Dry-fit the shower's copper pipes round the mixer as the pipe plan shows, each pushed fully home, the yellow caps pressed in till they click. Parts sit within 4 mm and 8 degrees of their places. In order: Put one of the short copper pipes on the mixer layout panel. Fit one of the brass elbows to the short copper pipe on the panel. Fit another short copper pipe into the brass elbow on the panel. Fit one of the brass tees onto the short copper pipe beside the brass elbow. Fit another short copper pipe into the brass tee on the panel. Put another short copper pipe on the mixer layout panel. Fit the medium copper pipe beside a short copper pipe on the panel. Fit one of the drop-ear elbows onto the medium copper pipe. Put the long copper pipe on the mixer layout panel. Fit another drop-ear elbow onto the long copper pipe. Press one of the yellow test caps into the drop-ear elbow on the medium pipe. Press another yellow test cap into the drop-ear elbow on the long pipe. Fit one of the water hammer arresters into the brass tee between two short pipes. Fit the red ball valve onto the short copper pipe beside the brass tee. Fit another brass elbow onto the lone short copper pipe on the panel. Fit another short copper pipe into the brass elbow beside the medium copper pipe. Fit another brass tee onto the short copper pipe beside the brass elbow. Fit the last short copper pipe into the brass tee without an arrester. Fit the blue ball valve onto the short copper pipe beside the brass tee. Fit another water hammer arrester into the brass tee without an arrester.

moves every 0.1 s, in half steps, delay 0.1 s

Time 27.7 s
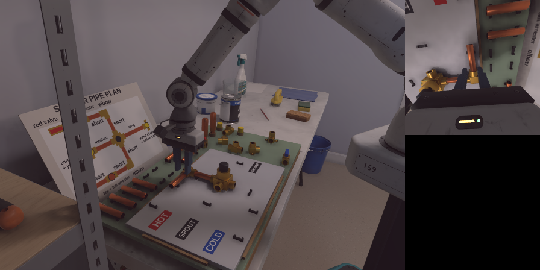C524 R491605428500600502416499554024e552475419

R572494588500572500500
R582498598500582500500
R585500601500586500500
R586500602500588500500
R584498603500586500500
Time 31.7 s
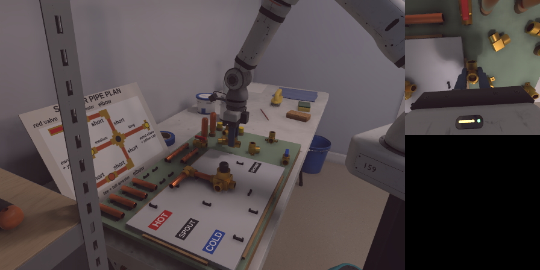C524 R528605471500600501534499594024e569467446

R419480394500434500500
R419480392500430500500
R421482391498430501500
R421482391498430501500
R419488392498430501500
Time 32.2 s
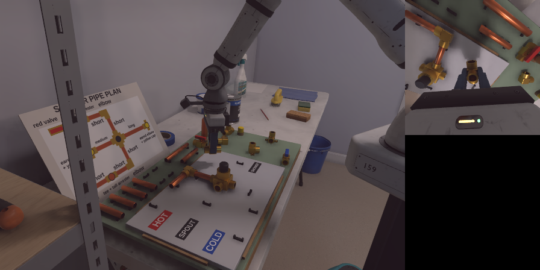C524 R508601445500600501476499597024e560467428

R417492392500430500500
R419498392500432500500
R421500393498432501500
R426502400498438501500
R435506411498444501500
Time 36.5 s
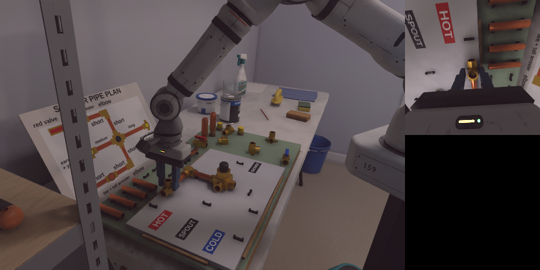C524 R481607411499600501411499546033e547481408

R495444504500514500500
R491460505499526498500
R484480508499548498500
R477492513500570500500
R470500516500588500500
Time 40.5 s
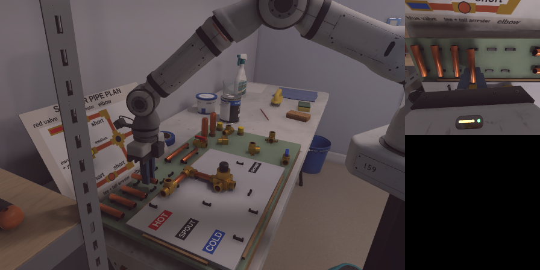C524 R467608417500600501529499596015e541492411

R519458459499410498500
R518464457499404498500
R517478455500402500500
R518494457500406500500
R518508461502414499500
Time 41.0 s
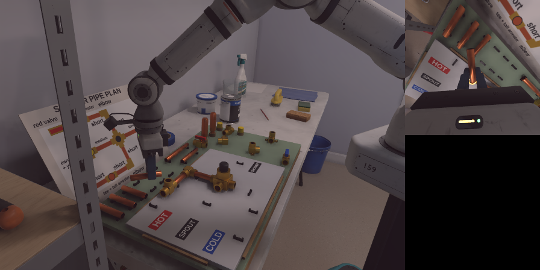C524 R471600406500600501453499588015e545484405

R515514467502424499500
R513518472500436500500
R509524479500450500500
R506536487499468498500
R504546492502484499500
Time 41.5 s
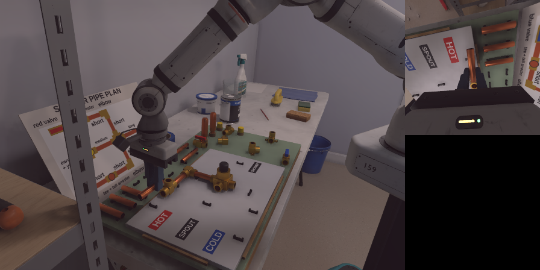C524 R474604399500600502413499549015e544486401

R501540497500494500500
R502526499
R500514500
R500510500
hold
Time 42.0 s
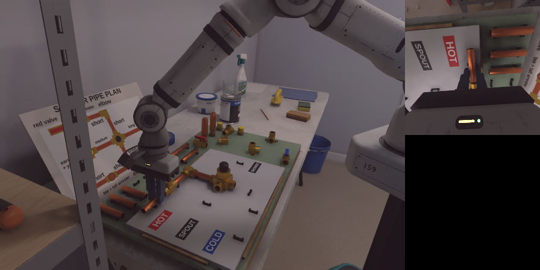C524 R475612398500600502410500545015e542490401

hold
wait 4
R503502503
R505502507
R505502509
R506502511
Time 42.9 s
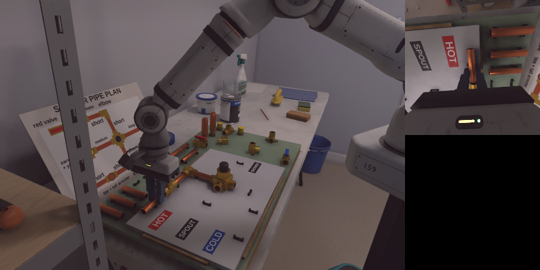C524 R475612399500600502411499545015e542489401

R506502511
R507502512
R506502511
R504502511
R504502511502500499500
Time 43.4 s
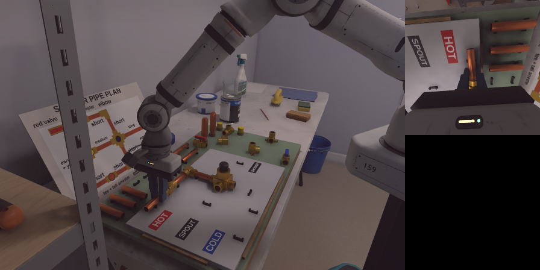C524 R476612401500600501410499545015e543488403

R506502511
hold
hold
hold
R501500502502500499515
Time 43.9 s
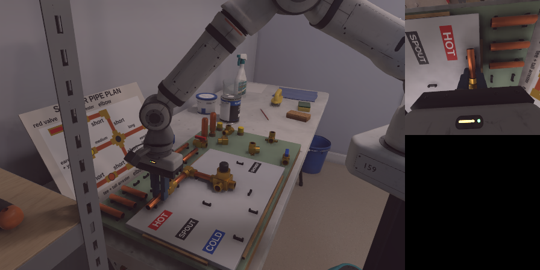C524 R477612402500600502410499544015e543488403

R501500502502500499509
R500500500
hold
hold
hold
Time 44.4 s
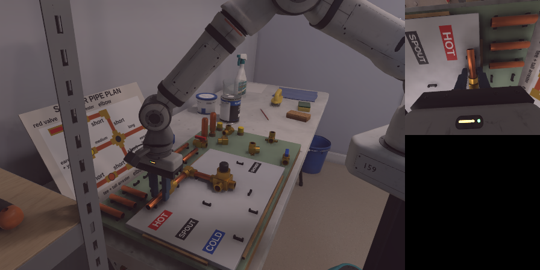C524 R477612402500600503410499544024e543488403

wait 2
R500486500
R501472502498496501500
R495460504498488501500
R489460506500478500503
R478472508500458500500
R470488511499438498500
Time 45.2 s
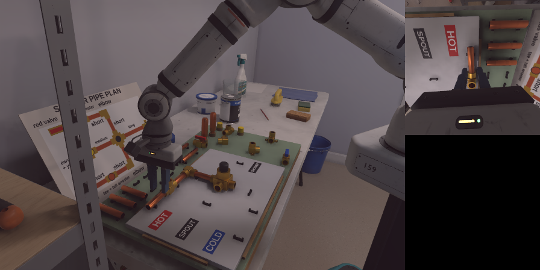C524 R475605403500600502406499535024e545484404

R460500517499418498500
R453508522500406500500
R451512523498400501500
R453514522498400501500
R454512519498406501500
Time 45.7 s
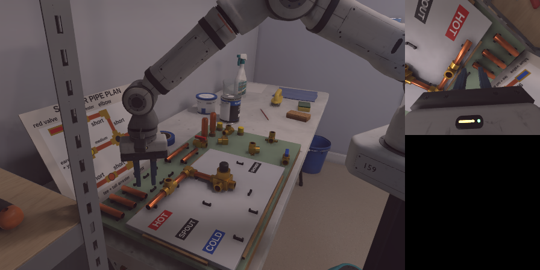C524 R465606408500600501408501461027e540495407

R460512517500416500500
R465512515500430500500
R473514512500446500500
R481512507500462500500
R489510504501476502500
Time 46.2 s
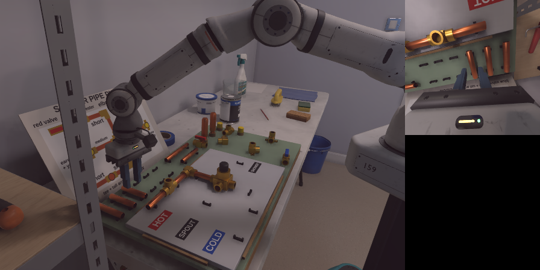C524 R456609411500600501447501415027e536506409

R496506501
hold
hold
hold
hold
R498512501
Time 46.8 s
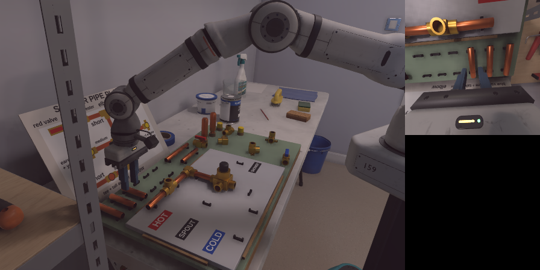C524 R455610412500600501454501411027e536506409

R498522501
R500528500
R500520500
R502512499
hold
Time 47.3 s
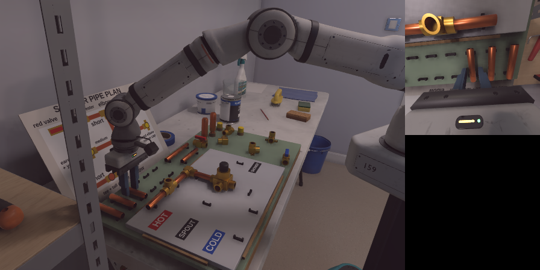C524 R455615412500600501454501411027e535510409

hold
R501498502500500500474
hold
hold
hold
hold
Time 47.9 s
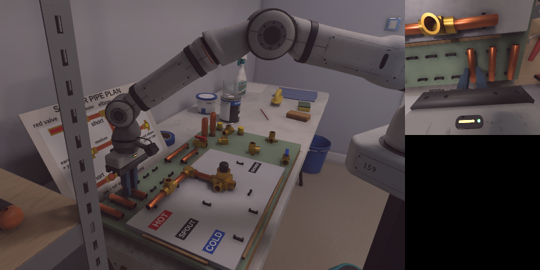C524 R455615412500600501454501411015e535510409

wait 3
R504486499
R511468500
R534444500
R561432503
R591434502
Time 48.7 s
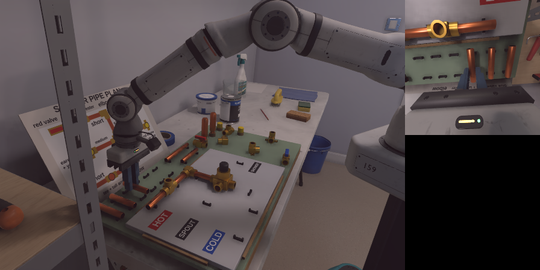C524 R459608412499600501454501411015e539497409

R614450502
R630466500
R639472501
R642476502
R642478502
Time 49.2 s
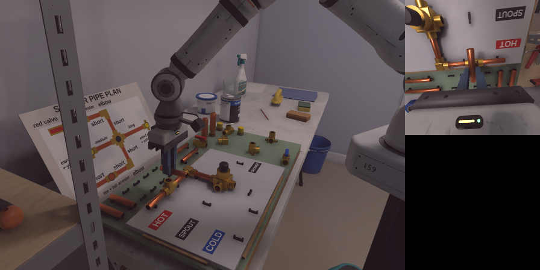C524 R489597412499600501454500411015e555469409

R639478501500500500500
R636480502
R623490503
R603506502
R579538500
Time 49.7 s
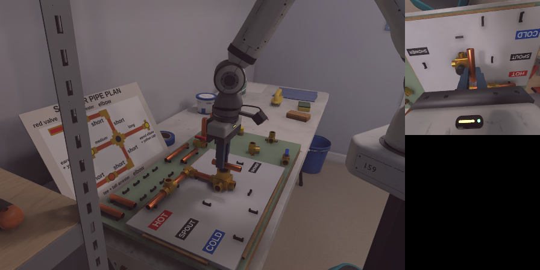C524 R522593413498600501454500411015e570454409

R558564500
R537578501
R522572500
R511552500501498502500
R504532500
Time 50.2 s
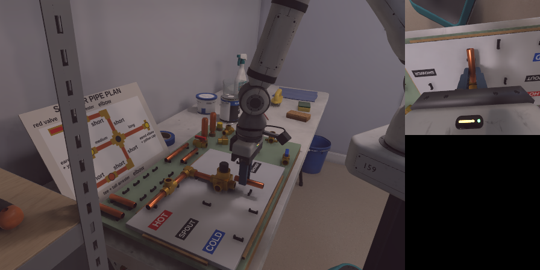C524 R533609413499600501454500411015e562462411

R500518500
R500510500
R498504501
hold
hold
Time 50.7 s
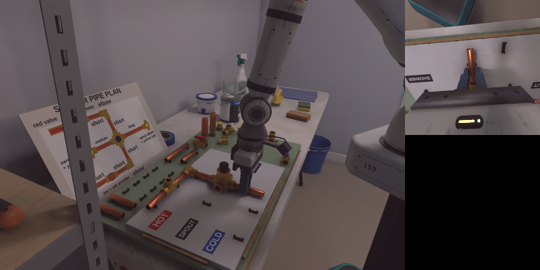C524 R533612413498600501455500411015e560464411

hold
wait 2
R496502501
R493502503
R491502505
R489502506
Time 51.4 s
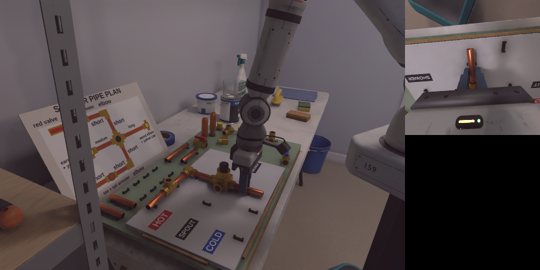C524 R532612413498600501455500411015e560464411

R489502506
R488502507
R489502506
R489502506
R488502507
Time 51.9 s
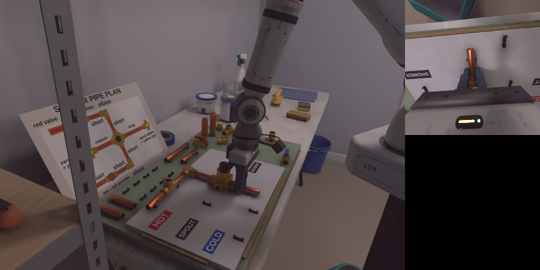C524 R530612414498600501455500411015e559465412

hold
R494502502
hold
hold
R494500502501500502514
R494500502501500502509
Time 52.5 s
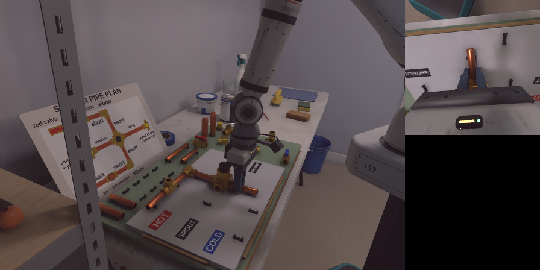C524 R529612415499600501455500411016e559465412

hold
hold
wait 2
R498486501
R499468503500502500500
R495438508500506500500
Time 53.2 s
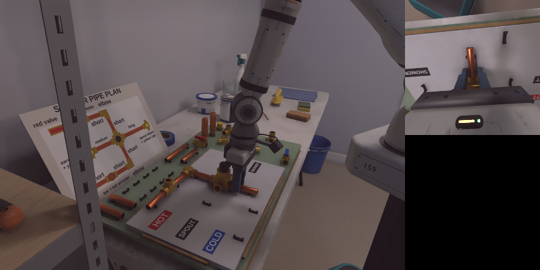C524 R529611415498600501455500411024e561463412

R489416517500514500503
R482414526500524500500
R474430538499534498500
R461460560499550498500
R446488578499568498500
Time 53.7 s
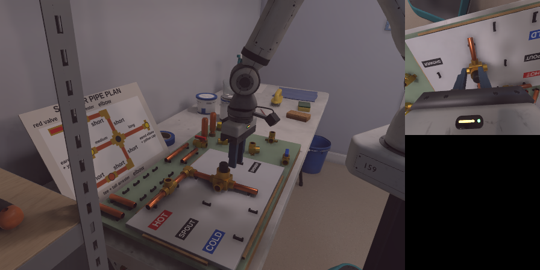C524 R524593421499600501438500421027e571454415

R437518594499584498500
R430536603500592500500
R429546608500594500500
R429548606500592500500
R433546600500588500500
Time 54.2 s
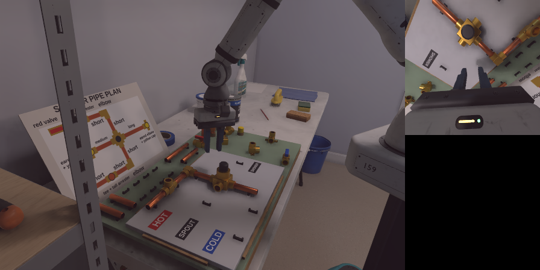C524 R508599446500600501401500484027e560468430

R438542590501580502500
R449536575501566502500
R462532557501552502500
R475524535500534500500
R486518520502518499500
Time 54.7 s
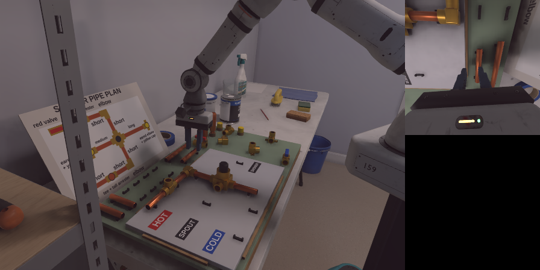C524 R495609465500600500409500542027e553483440

R493510509503508501500
R497504503501502502500
hold
hold
hold
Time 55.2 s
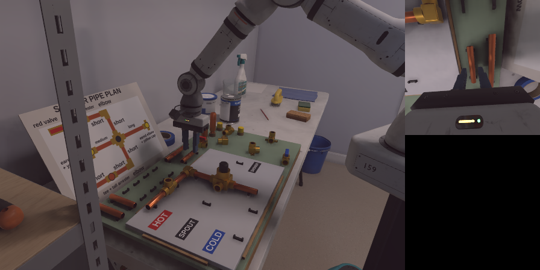C524 R494610466500600500411500547027e553484441

R500510500
R499522498500498500500
R501526497
R501520497
R500510500
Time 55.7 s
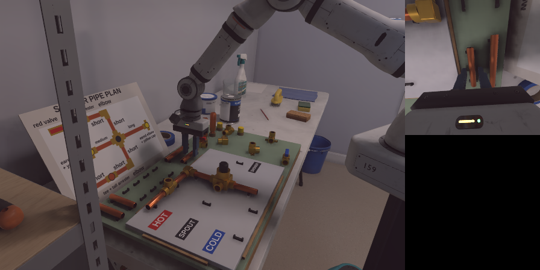C524 R494615466500600500411500546027e551487441

hold
hold
R502500499500500500474
hold
hold
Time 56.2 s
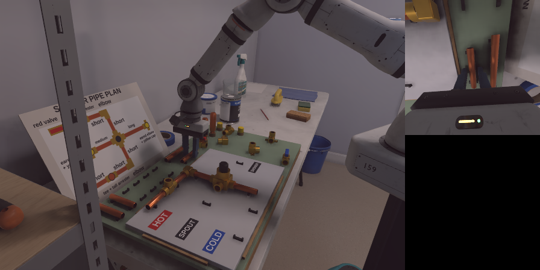C524 R494615466500600500411500546016e551487441

hold
hold
hold
R501484497
R502468489
R509452460
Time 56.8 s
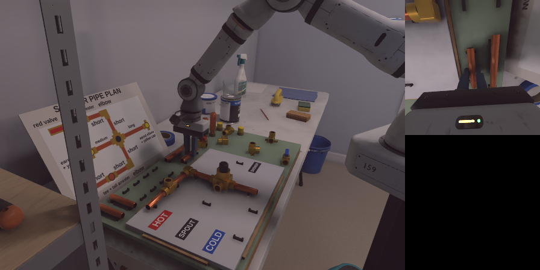C524 R494612465500600500411500546015e552485440

R516444430
R523444397
R528446376
R533454366
R532456364
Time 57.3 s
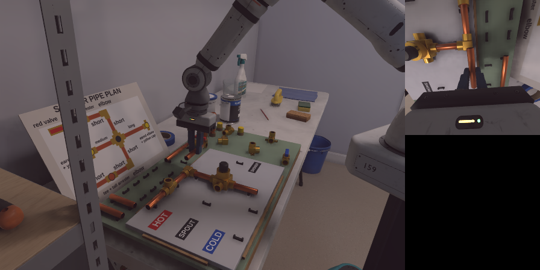C524 R500600440499600501411499546015e558469425

R531460367499500498500
R529462372
R526476388
R522496406
R517536425
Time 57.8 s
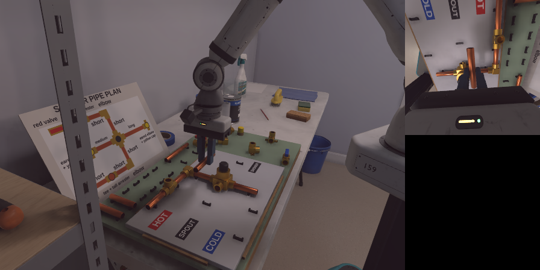C524 R507593411500600501411499546015e563460408

R512568440
R509584460
R505576479500500500500
R504554492
R501534497
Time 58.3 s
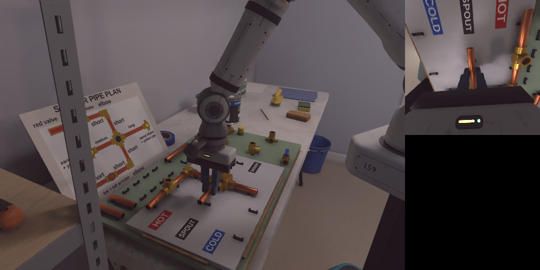C524 R509610402500600501411500546015e554470403

R500518500
R500510500
hold
R500502500
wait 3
R501502502
R501502504
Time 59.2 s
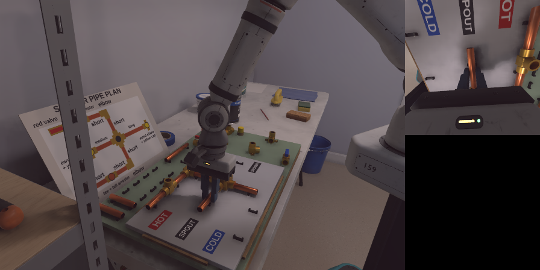C524 R509612402500600501411500546015e553471403

R503502507
R505500509
R506500511
R506502511
R506502511
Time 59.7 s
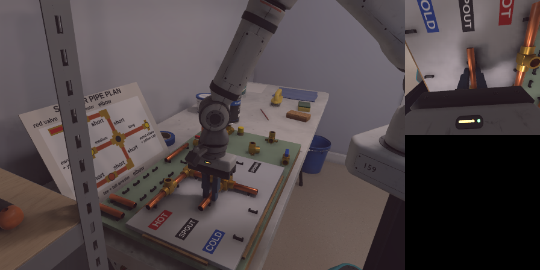C524 R510612403500600501411500546015e553471404

R506502511
R506502511
R506502511
R505502509
hold
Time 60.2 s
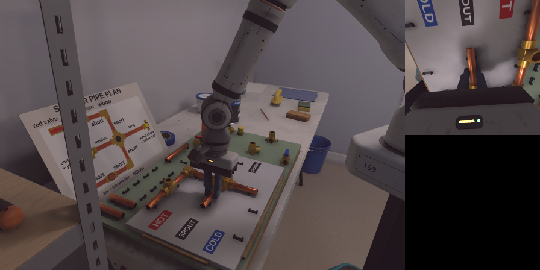C524 R511612406500600500411500546015e554471406

R501502504
hold
hold
R500500500
hold
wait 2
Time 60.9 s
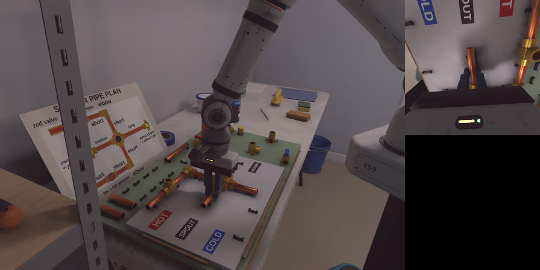C524 R511612406500600501411500546015e554471406

hold
hold
R501500502500500500514
R501500502500500500509
hold
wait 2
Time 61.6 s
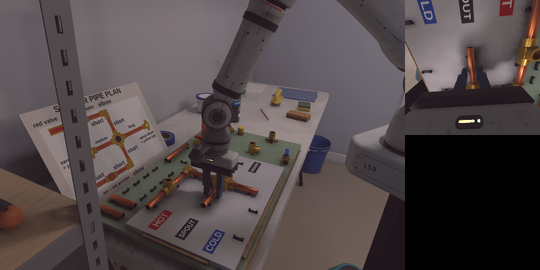C524 R511612406500600501411500546024e554471406

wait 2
R500486500
R501468504500502500500
R508440516500508500500
R519424533500516500511
R527418548500520500500
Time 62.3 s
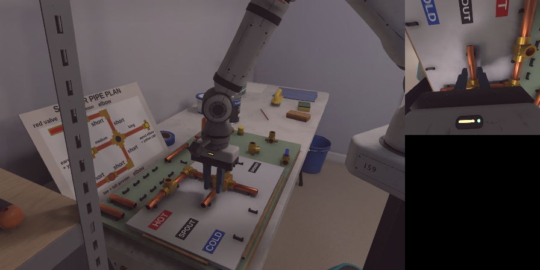C524 R512604408500600501413500549024e560463407

R531428559500526500500
R539454575500534500500
R548482593500540500500
R556506609500546500500
R561518616502550499500
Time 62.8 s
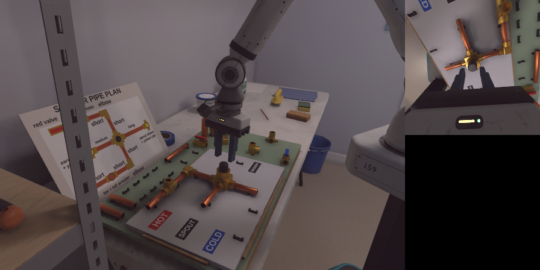C524 R521592426499600500429499571035e571455419

R564524619501554497500
R562526620499554498500
R563528622500554500500
R562528620502552499500
R559524610502548499500
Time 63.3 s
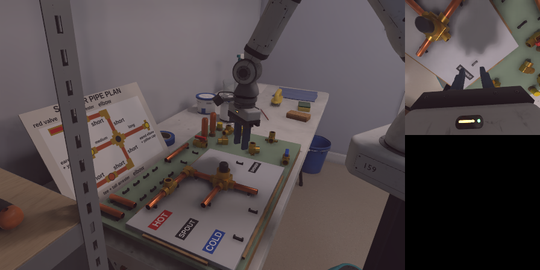C524 R537598456500600500468500595035e575457438

R551522601502544499500
R542522584502536499500
R533522565502528499500
R522520541502518499500
R510516522500510500500
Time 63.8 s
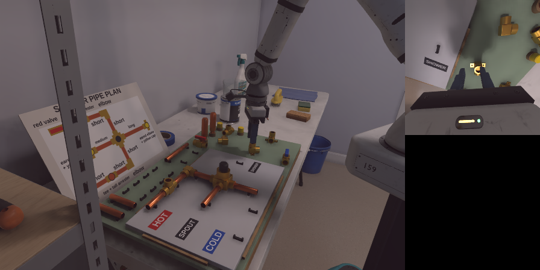C524 R548604477500600500500500600035e579462451

R504510509
hold
hold
hold
hold
R499510498
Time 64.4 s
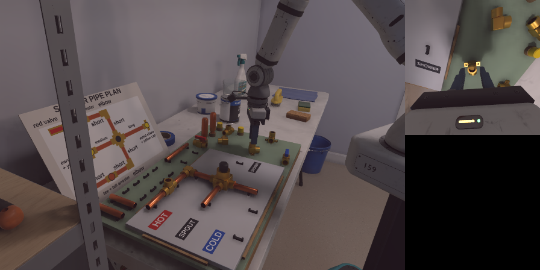C524 R549606479500600500503500600035e579463453

R501524497502502499500
R499538498
R500542500
R500534500
R500522500
